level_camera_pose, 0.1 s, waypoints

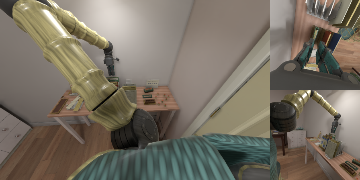R -220 442 742, 1 99 -17, 6 -17 -98, 18. Head -85 41. Camera 714, 0 66 75, 100 0 0
R445611435501599483506483402018 E500500

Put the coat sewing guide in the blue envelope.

R450610434501599484506483402018 E501500
